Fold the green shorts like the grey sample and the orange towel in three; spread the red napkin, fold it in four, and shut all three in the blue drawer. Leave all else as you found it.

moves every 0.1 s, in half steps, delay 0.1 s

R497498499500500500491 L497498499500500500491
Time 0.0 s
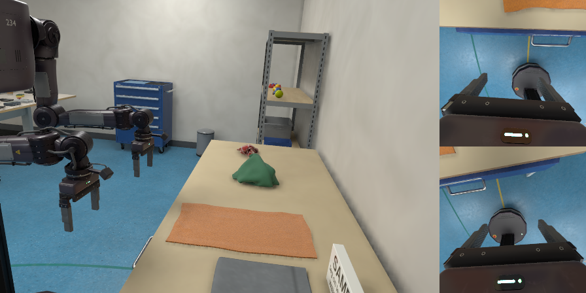C517 R411619438500600500480500402110e320569427 L430620534500600500480500402110e340569536

R517488493498500492500 L510486485498500497500
R545474485496500481482 L527466463497500490482
R561464478495500473500 L537452448495500487500
R566462475494500471491 L539450444495500487478
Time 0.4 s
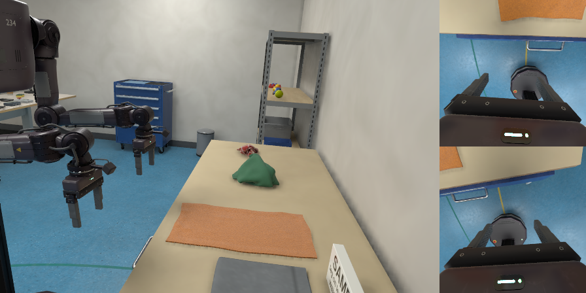C517 R417616436509600498480500402092e322569426 L435615529505600498480499402098e341569535

R565462476495500473500 L539450444495500487500
R563462477495500473490 L539450447495500487491
R564460479494500471500 L540450449495500487500
R564458479494500471491 L538450450495500487490
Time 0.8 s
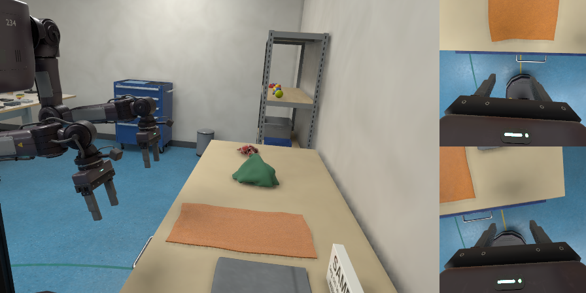C517 R432607431530595494480500402073e326568421 L444604517514599494480497402074e347568532

R564460479494500471500 L537450448495500487500
R566460478494500471491 L539448447494500485491
R563460477494500471500 L540450446494500485500
R562458480494500471500 L539450447495500487500
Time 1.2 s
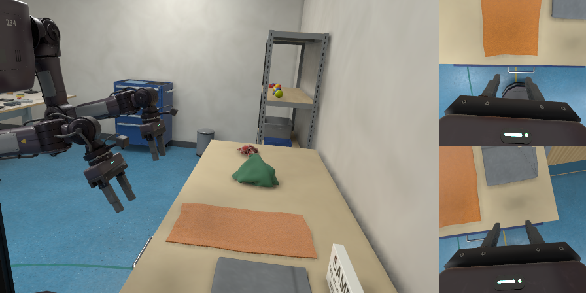C517 R447598426550586490480500402055e331567415 L453593505525596490480495402055e354567530

R545468485495500480500 L526462461495500491500
R518484492 L510484485
L499496498499500498500
hold
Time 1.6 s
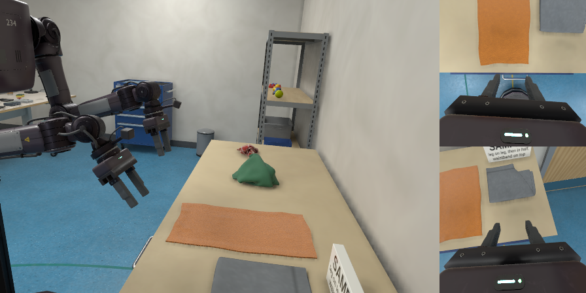C517 R456593422560579488480500402055e335565412 L458587498529595488480493402055e359565528

hold
hold
R498500501
L497500499
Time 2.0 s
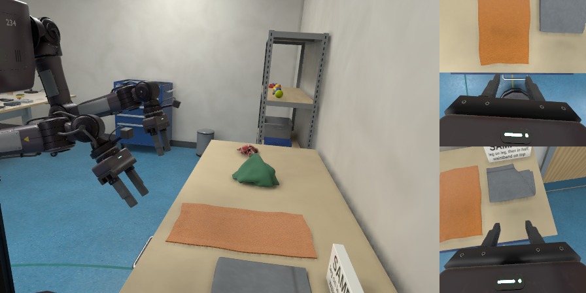C517 R455593423560579488480500402055e334565412 L458587498530595487480493402055e359566528

R496498500
hold
L497498502
hold
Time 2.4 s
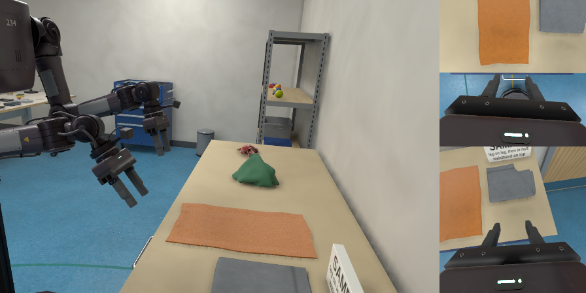C517 R455593423560579488480500402055e334565412 L458587498530595487480493402055e359566528

hold
B501503500
B502508500
B503513501
B504518501
